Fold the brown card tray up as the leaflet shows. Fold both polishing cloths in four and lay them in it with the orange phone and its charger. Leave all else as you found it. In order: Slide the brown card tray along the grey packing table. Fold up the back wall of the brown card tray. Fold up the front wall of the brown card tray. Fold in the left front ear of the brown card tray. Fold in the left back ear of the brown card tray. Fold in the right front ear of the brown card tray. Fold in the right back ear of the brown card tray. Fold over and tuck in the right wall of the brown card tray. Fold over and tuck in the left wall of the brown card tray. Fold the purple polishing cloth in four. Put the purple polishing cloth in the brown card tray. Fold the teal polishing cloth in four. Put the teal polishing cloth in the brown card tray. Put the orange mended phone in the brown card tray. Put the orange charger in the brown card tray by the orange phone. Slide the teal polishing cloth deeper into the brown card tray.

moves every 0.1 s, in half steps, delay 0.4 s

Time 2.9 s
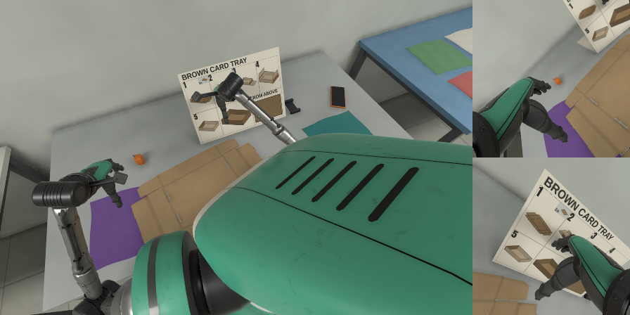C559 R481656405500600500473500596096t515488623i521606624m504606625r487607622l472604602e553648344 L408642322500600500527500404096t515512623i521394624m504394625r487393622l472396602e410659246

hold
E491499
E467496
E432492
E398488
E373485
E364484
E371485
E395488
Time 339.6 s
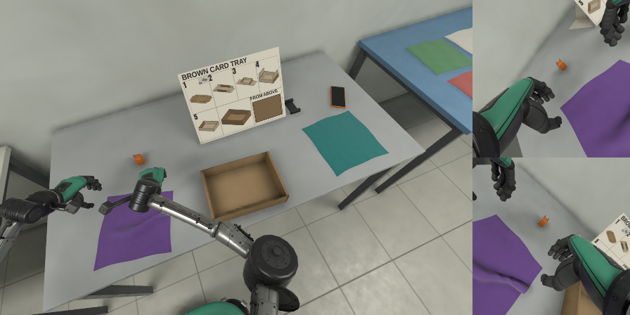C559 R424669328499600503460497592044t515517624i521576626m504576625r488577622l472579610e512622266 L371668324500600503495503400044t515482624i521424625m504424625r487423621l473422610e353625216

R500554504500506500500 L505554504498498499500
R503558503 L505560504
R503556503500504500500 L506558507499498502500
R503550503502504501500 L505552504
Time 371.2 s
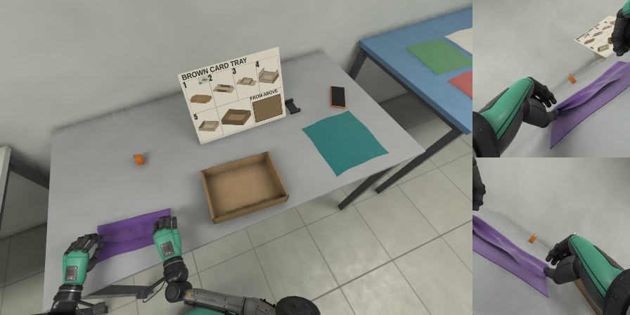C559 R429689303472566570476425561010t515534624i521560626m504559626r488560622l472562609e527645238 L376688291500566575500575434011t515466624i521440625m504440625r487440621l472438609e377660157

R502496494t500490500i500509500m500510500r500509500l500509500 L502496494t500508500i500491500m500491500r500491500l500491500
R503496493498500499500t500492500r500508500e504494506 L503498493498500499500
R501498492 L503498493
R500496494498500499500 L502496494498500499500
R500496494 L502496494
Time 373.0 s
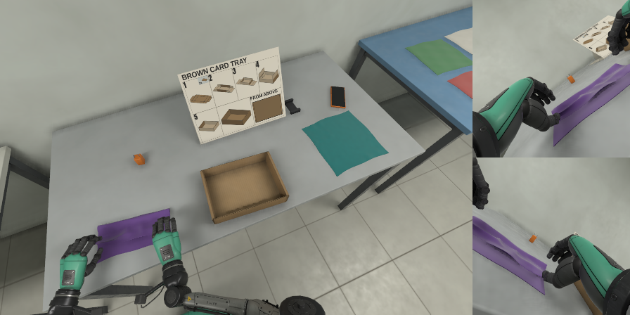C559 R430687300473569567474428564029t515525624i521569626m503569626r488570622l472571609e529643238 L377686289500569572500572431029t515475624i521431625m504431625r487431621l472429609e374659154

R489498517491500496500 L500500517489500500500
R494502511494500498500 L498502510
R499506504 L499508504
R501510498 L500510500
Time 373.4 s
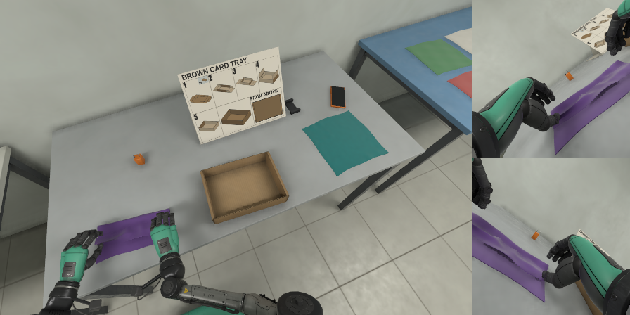C559 R428687304475575562472434569029t515525624i521569626m503569626r488570622l472571609e527643241 L377687293500575567501567425029t515475624i521431625m504431625r487431621l472429609e366657159

R501512498 L500510500500500500500
R500512500 L500510500
R500510500 L500510500
R501504498 L501506498
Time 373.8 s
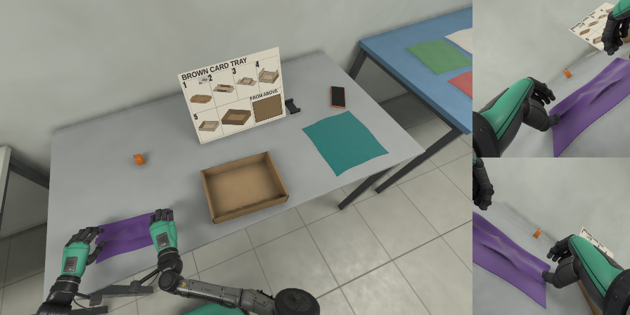C559 R427688305476577560471436571029t515525624i521569626m503569626r488570622l472571609e526643241 L376688294500576565500565424029t515475624i521431625m504431625r487431621l472429609e364657161

R502502494 L502502494
R503500493 L501498492
R503500493t500499500 L501498492
R503500493 L501500492
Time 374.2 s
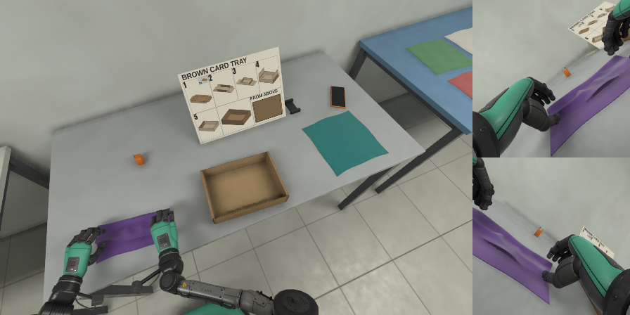C559 R427690305476577560471436571029t515525624i521569626m503569626r488570622l472571609e526644241 L376690294500576564500564424029t515475624i521431625m504431625r487431621l472429609e365657161

R502500490t500498501 L504500491
R502500490 L504500491
R504500491 L502498490
R504500491t500497500 L502500490
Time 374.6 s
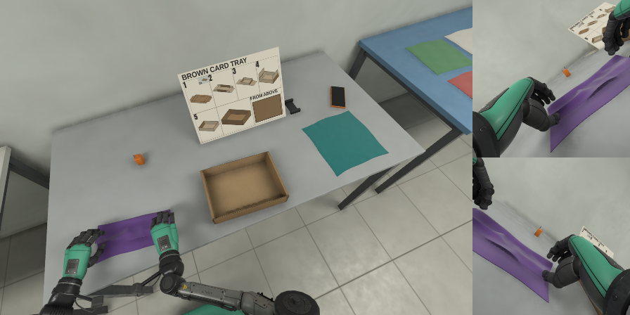C559 R427690304476577560471436571028t515526624i521569626m503569626r488570622l472571609e526644240 L377690292500576565500565424029t515475624i521431625m504431625r487431621l472429609e365657160

R504500491 L502500490
R501500492 L503500493
R502500494 L500498494
hold
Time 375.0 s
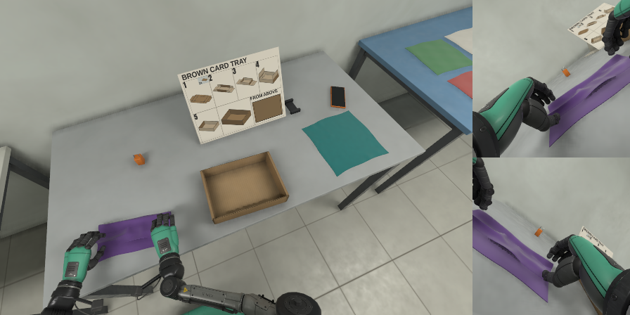C559 R428690302476577560471436571028t515526625i521569626m503569626r488570622l472571609e527644239 L377690290500576565500565424029t515475624i521431625m504431625r487431621l472429609e365657158

hold
hold
R499500502491500496500t500495500i500502499m501501499r500501500l500502500 L500498504489500500500t500502500i500499500m500499500r500498500l500498500
R498500506481502493500 L501494509481500499500
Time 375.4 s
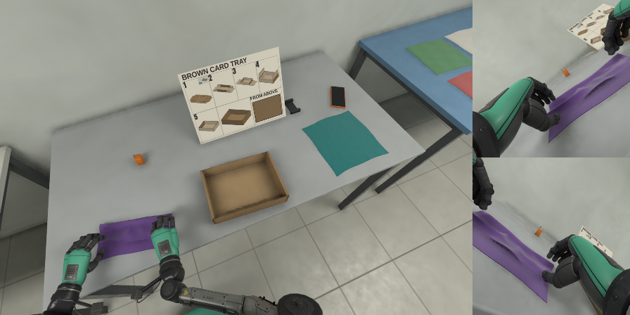C559 R428690300476577560471436571029t515525624i521569626m503569626r488570622l472571609e528644239 L377690289500576565500565424029t515475624i521431625m504431625r487431621l472429609e366657157

R497498507476504491500i500501500m500501500e494486521 L500490511475498499500r500499500
R497498507472504489500t499496500 L500492511470498499500t500501501m500499500
R497498507475504488500 L501490509470498499500
R497498507476502491500t499495501i500502500m500501500r500502500l501502500 L499494508472500500500t500502500i500498500m500498500r500499500l500499500
R498498506476502491500i500502500 L501496509475500499500
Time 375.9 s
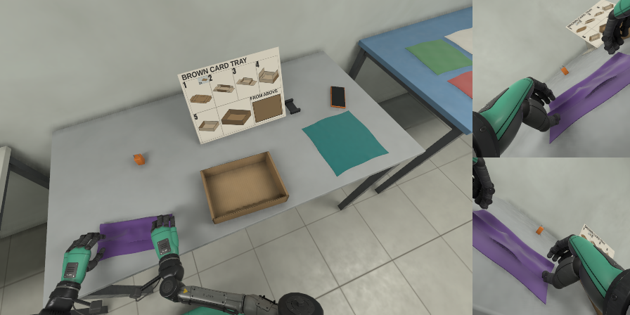C559 R428690301479582553470442576032t515524624i521570625m504570625r488570622l472572609e527642241 L378689290500581558501558419031t515476624i521430625m504430625r487429621l472427609e358654161

R499500508476504491500t500497501 L498500512473500498500l500499500
R497502507472504489500m500501500 L499504515470498499500r500499500
R497504507468504488500t501500500 L497504518466498500500
R497502507470504489500t501500500 L500504517468498499500
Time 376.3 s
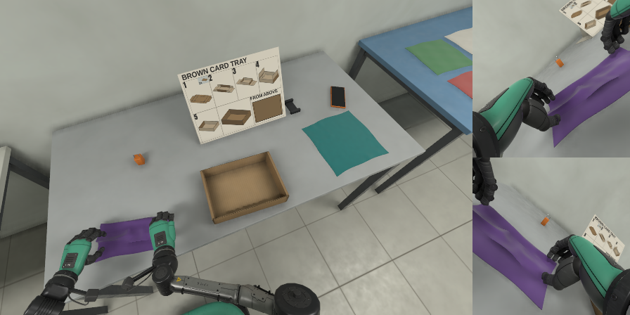C559 R428691302486591538468459586036t514520624i521571625m504571625r487571622l472574609e525640245 L377688291499591541502541409034t514478624i521429625m504429625r487429621l472427609e349649170

R497502507473502492500t501502500 L499502515473500498500e495482552
R499502504482502496500t500503500 L502504507481500499500
R501502503491500496500 L499504504489500500500
R500506500494500498500 L500510500494500500500
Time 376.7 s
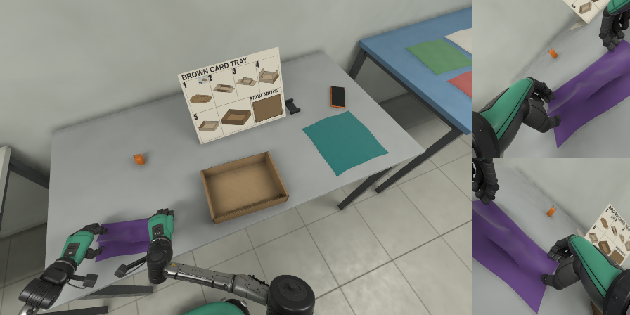C559 R428692303494598519469480593038t515519625i521572625m504572625r487572622l473574609e521639249 L377690293499598520504520402036t514479624i521428625m504428625r487428621l472426609e348645181

R499506502496500499500 L499510502496500500500
R499508502494500498500 L499510502494500500500
R500510500494500498500 L499510502494500500500
R502510501494500498500t501500499 L499510502494500500500
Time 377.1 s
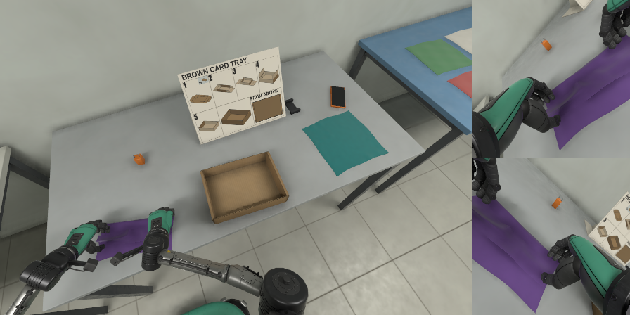C559 R428692303498600508469492595036t515521625i521572625m504572625r487573622l473574609e519638251 L377691294499600508504508400036t514479624i521428625m504428625r487427621l472426609e348644187

R502512501 L499510502
L500506500496500499500
L500506500498500499500
Lt501497500i500501500m500501500r500505500l500504500
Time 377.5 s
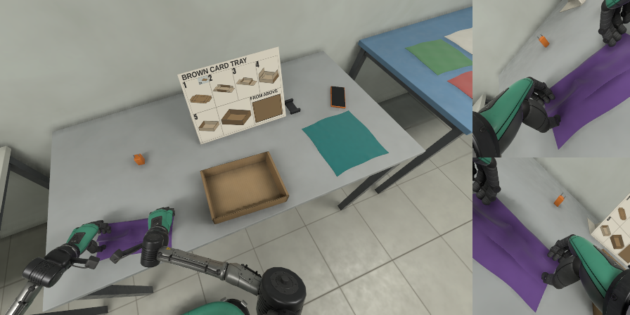C559 R427693303498600504469496595035t514522625i521572625m504572625r487572622l473574609e518638252 L377693294500600504504504400036t514479624i521428625m504428625r487427621l472426609e349644188

Lt501493500i500503500m500502500l500505500
Rt502500501 L500506500498500499500t501490498i500505499m500503499r500505500
Rm500502501 L499504502487500500500t501492499m500503500r500503500l500503500
L500502506477500500500t500497500i500503500r500503500l500503500
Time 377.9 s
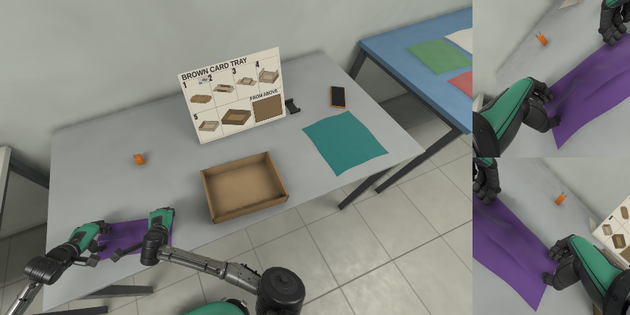C559 R428694303499600503469497595035t514522624i521572625m504571625r487572622l473574609e518638252 L377693295500600502504502400036t514479624i521428625m504428625r487428621l472426609e349644189

L499498508470500499500t500502501i500500501
L500498506470500499500t500498500i500502500m500502500r500502500l500503500
Rt502500501 L499500504479500499500t501485495i500509498m500506499r500502500
Rm500502500 L499502504489500500500t503473490i499515496m500509498r500502500l500502500
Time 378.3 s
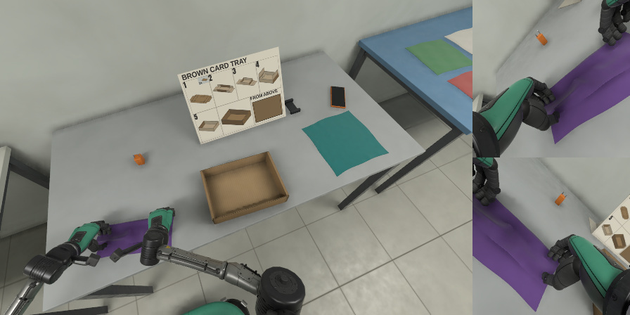C559 R428693303499600503469497595035t514522624i521572625m504571625r487572622l473574609e518638252 L377693295500600497504497400023t516470623i521432624m504432624r487434621l472431609e350642193

L498502506496500500500i499513496r500503500l500502500
Rm500503500 L500500506t501491497i500507498m500505499r500504500l500503500
L500500506498500499500t500499501i500504500m500501501r500504500l501504500
Rt503500500 L500500506498500499500t499503502i500502500r500504500l501504500
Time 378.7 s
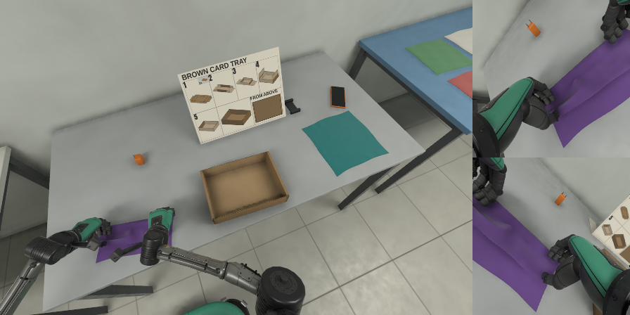C559 R428693303499600503469497595035t515522624i521572625m504571625r487572622l473574609e518638252 L377693295501598481504481402010t516462621i521438624m504436624r487436621l472435609e352640200

Rm500502501 L500500506496500499500t499505502i500502500r500503500l500504500
L500502506498500499500t499505503r500503500l500503500
L499502502508500501500t499506502i500499501m500500501
L501504498519500501500t500505502m500499501
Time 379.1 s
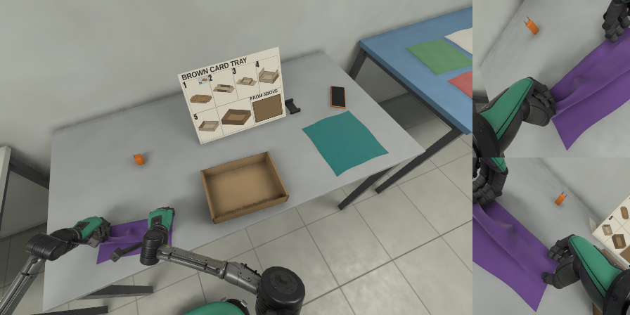C559 R428693303499600503469497595035t514522625i521572625m504572625r487572622l473574609e518638252 L377693296501598479504479402000t517455620i521441624m504441623r487441621l472438609e353640201

Rt502499500 L500504496525500501500t500504501r500501500l500501500
L500506496525500501500t500503501m500499501r500501500
L500508494525500501500l500501500
Rm500501501 L500508494523500500500t500503501i500499501
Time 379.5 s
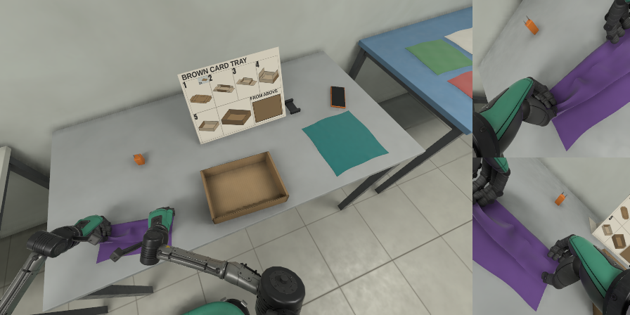C559 R428693303499600503469497595036t515522625i521572625m504573625r487572622l473574609e518638252 L377693297501598482504482402004t515461622i521442624m504442624r487444622l472442609e352640199

L500510496515500501500
Lr500501500
Rm499500500 L500508500l500501500
hold
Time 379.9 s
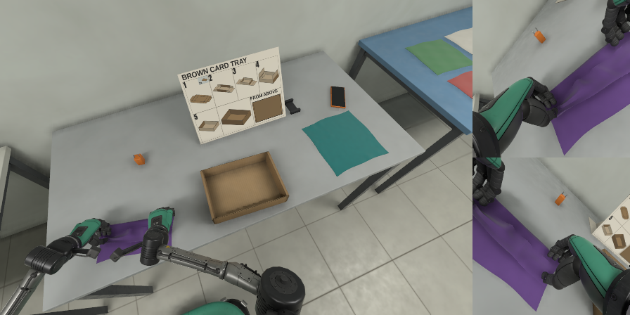C559 R428693303499600503469497595036t515522624i521572625m504573625r487572622l473574609e518638252 L377693296500600500504500400006t515462623i521441625m504441625r487445621l472443609e350643191

Rt502496501i500503500m499503500r500503500l500503500
R501510498t502489501i500508500m499511500r500508500l500508500 L499508497t500509502i501494501m500494501r500493501l499493501
R501510496t503481500i500513500m500518499r500513500l500513500e503498503 L500508496t500519502i501483501m500483501r500480501l498485502
R502510494t503473499i500517500m500525499r500516500l500515499e504498501 L500508494t500526502i500477500m500479501r500476500l500474500
R505510493t502472498i500515500m500516499 Lt500526501i500481499m500482500l500481500
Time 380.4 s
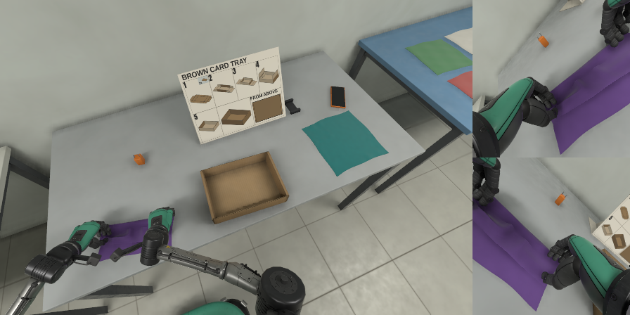C559 R428693303499600503469497595035t515522624i521572625m504572626r487573622l473575609e518638252 L377693296499600504504505400007t515463623i521441625m504441625r487446621l472444609e350644190

R505510491t501479497i500507500m500504500 L499510491t501524500m500487499r500488499l501486499
R505510493t500488498m501496501l500502500 L499512491t501521499i500495499r500493500l501493499
R502508494500500500500t499496499i500499500 L499512491498500499500t501517499i500499500m500498500
R502506494t498501500 L499510491t500512499r500498500
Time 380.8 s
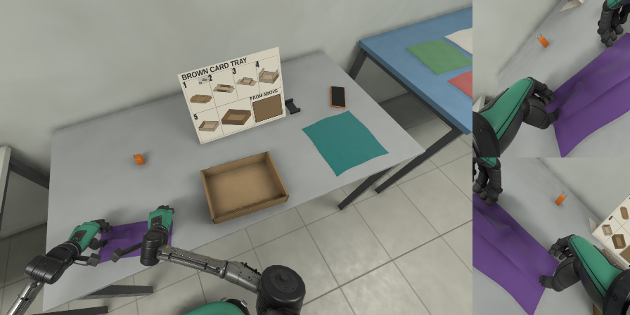C559 R428693303499600503469497595072t517504624i521588626m503593625r487588622l473590609e518638253 L377693296499600505503505400036t515475624i521424626m504425626r487425622l471424611e350644189

R503506493t497505501m500499500 L499510491
R505506493t497507501 L499510491t499503500
R505506493t497508501 Lt499501500
R504506495t496508501 L498510493t499499501
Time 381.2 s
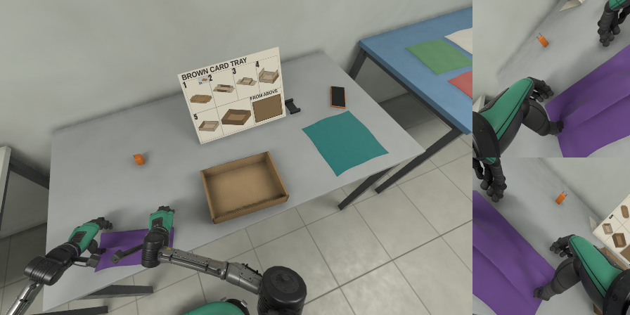C559 R428694302499600502469497595088t518489622i521592626m504592626r487591622l473592608e518638252 L377693295500600504503504400065t516495624i521416625m504415625r487416622l472414610e349644188

R503506497t496508501 L498510493t499498501
R503508497t496508501 L498510493498500499500t499498501
R504508495t497507500 L498510493t499498500
R506508496t497507500 L498510493t498499500
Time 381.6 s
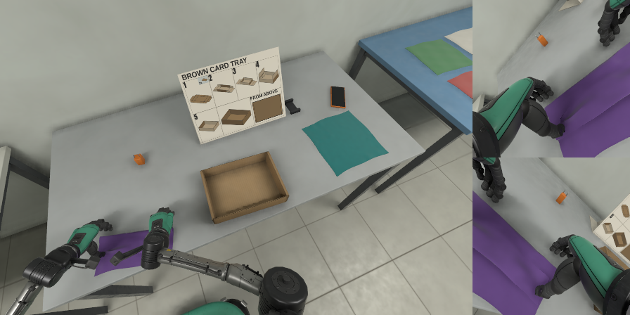C559 R428694300499600502469498595080t517496623i521591626m504592626r487591622l473592608e519638252 L377693293500600504503504400066t516497623i521416625m504416625r487416622l472413610e349644188

R506508496t497507500 L498510493t498499500
R505508498 L498510495
L498510495t498500500
Rt497504501 L497510497
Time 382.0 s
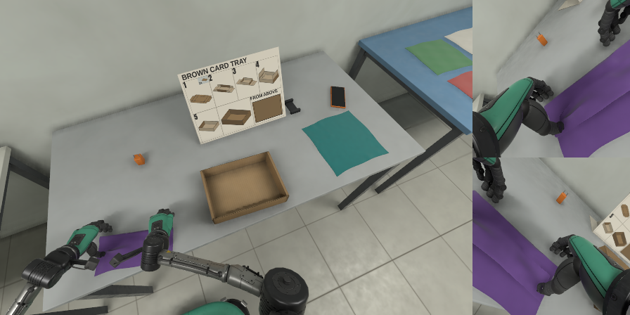C559 R429694299499600502469498595076t515501624i521591626m504592626r487591622l473592608e520638251 L377693292500600503503503400061t516492624i521416625m504416625r487416622l472413610e349644187

Rt497503501
Lt498502501
hold
R502510505 L497510501
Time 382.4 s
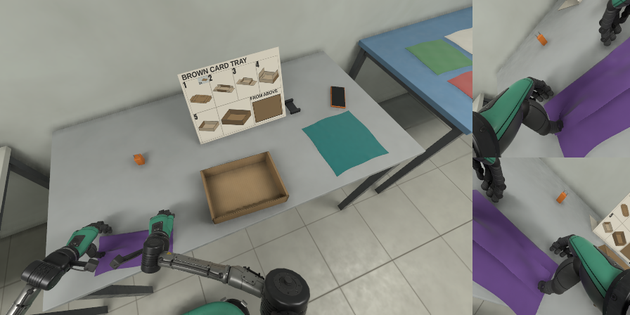C559 R429694298499600502469498595073t515504624i521591626m504592626r487591622l473592608e520638251 L377693292500600503503503400059t515489624i521416625m504416625r487416622l472413610e348644186

R500510511t496502500 L497510503t497503500
R498508516 L497510503502500501500
R499508519504500500500 L496510505
R499508521 L495510507
R499506521504500500500 L495510509502500501500t497500500
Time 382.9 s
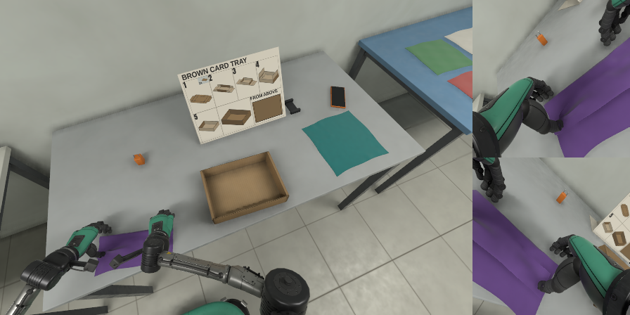C559 R429694299499600502469498595074t515502624i521591626m504592626r487591622l473592608e519638251 L377693292500600503504503400059t516490625i521416625m504416625r487416622l472413610e348644187

R496506522t498504500 L495508509504500501500
R495506524506500502500 L495508509t497497500
R495506524 L495508509504500501500t497496500
R498506523t499504501 L495508509t497495500
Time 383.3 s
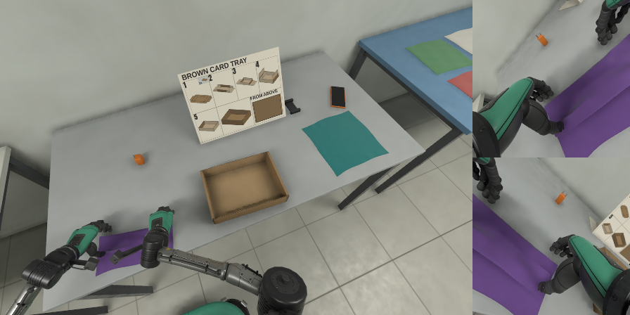C559 R428693303499600503469497595075t514502624i521591626m504592626r487591622l473592608e518638252 L377693293500600504504504400063t515494624i521416625m504416625r487416622l472413610e349644187

R498506523504500500500t500504501 L495508509504500501500
R497506520 L495508507t498495500
R497506518 L495508507
R499504515t500503500i500498500m500497500r500498500l500498501 L496506505503500499500t499496500i500503500m500503500r500503500l500502500
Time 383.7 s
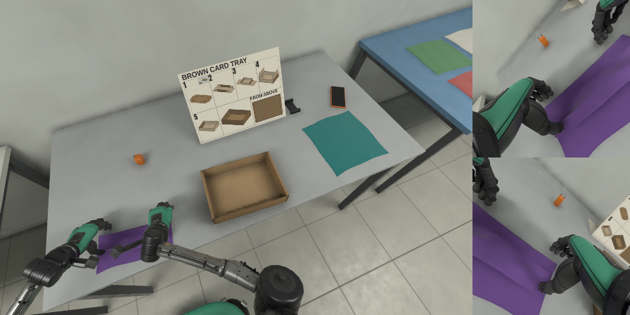C559 R427693307498600504469495595075t514502624i521591626m504592626r487591622l473592608e516638253 L377693295500600505504505400062t515493624i521416625m504416625r487416622l472413610e349644188

R499496508t501503500i500496500m500496500r500497500 L497496503t500496500i500502500m500501500r500506500l500506500
R502484501502498501500r500497500 L499486497500500500500t501484498i500509499m500505499l500506500
R501476496500496500500t500499500i500501500m500500499r500497500l500498500 L499476497t501498500i500501500m500501500r500502500l500502500
R502472494t500508500i500497500m500498500r500495500l500495500 L500472494497500501500t501488499i500507500m500506500r500505500l500504500e486488503
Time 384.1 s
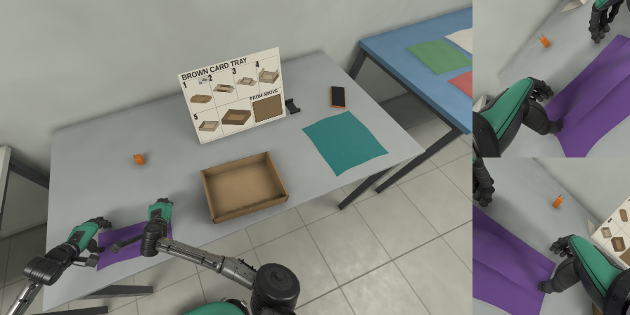C559 R426693310498600505469495595074t514503625i521591626m504591626r487591622l473592608e515638254 L376693296500600506504506400059t514490624i521416625m504416625r487416622l472414610e349644189

R502482490t500500499i500498500m500498500r500498500l500499500e506490507 L502480490t500501501i500502501m500502501r500503500l500501500e487490500
R503492486500498500500t500505500i500492500m500492501r500494500l499495500 L500492487t500495500i500508500m500507500r500508500l500506500
R503498482t500508500i500489500m500488500r500490500l500491500 L502498484t500493501i500511500m500510500r500511500l500510500
R504500478498498499500t500512500i500489500m500488500r500488500l500488500 L503498482498500499500t500492500i500506500m500513500r500506500l500510500
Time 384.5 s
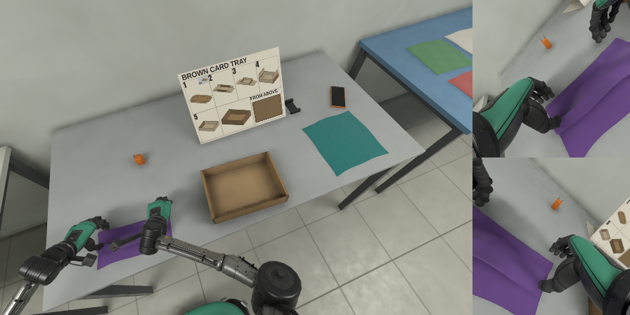C559 R426689309498600505467495594065t515508625i521588626m504588625r487586622l473586609e516636255 L376688295500600505504505400042t515479624i521423625m504421625r487423622l472421610e348643188

R505498476t500510500i500488500m500487500r500488500l500489500 L505498476t500497500i500505500m500506500r500506500l500504499
R505498474498498499500t500510500i500487500m500488500r500488500l500489500 L504498474t500498499i500503499l500503499
R506498472t500510500i500494500m500494500r500494500l500495500 L504498474t501484495i500511497m500503498
R506498472500498500500i500496499r500495500l500495500 L504498474498500499500t500499500i500502500m500502500
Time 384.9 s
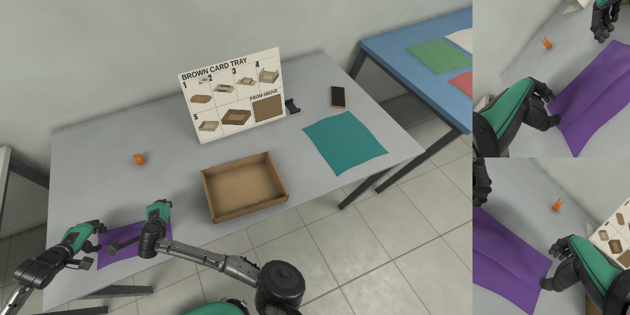C559 R427688306498600505466495594048t515515625i521577626m504577626r487577622l473578609e518636254 L376687292500600505504505400027t515473625i521432626m504431626r487432622l472430610e346642186

R506498472500498500500t501517495i500489497m500493498l500498500 L504498472t500496499i500502500m500503499
R506498472498496499500t500501500i500497500m500498500 L504498472t501490497i500505499m500505499
R506498472t500505499i500499500m500498499 L504498474498500499500t499504501i500498500m500500501
R508498473t501514496i500495499m500497499 L503498475i500496501m500499501
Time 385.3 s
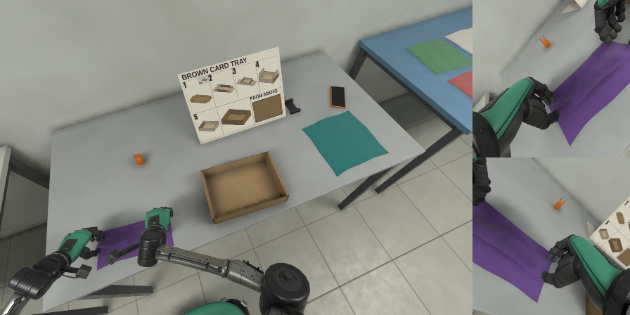C559 R428687300498600504465495594025t515527625i521566625m504567626r487566622l473568609e520636253 L377687286500600504504504400014t516465623i521438624m504435625r487435622l472432609e345643182

R505498474498498499500t500498501i500502500m500501500 L502498477497500501500t499510503
R504498478i500503501 L502498477i500498501m500499500
R503498480 L503498482
R504498484500498500500 L501498485
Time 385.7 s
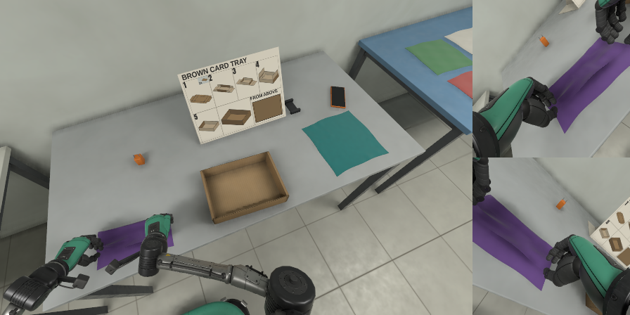C559 R429687295499600504464496593012t515535623i521561625m504563624r487565622l473567609e523636251 L378687282500600503504503400014t515466623i521438625m504437625r487435622l472433609e343642178

R502500490 L502500490
hold
hold
hold
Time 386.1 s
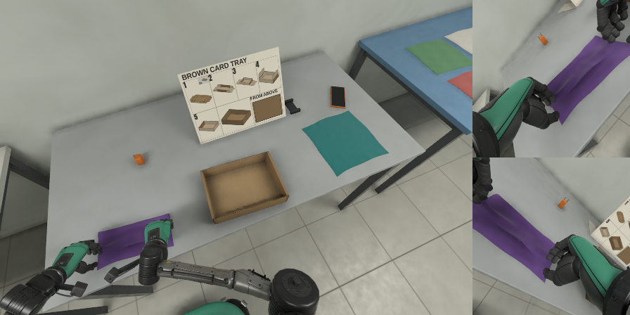C559 R430687291499600503463497593020t515530624i521564625m504564625r487565622l473567609e525636250 L378686278500600503504503400020t515471624i521436626m504436625r487435622l472433609e342642175

R502504501500502500500t500502499i500499499r500498500l500498500 L502504501t500499500i500501500m500501500r500501500l501502500
R503508499t501508498i500496499m500499500 L503508499498498499500
R503514499500504500500t500502500i500499500m500501500 L503514499498496499500
R504516500500504500500t500507498i500497499m500498499 L503516499500496500500
R504518500500506500500t501512496i500494498m500496499 L504518500500496500500
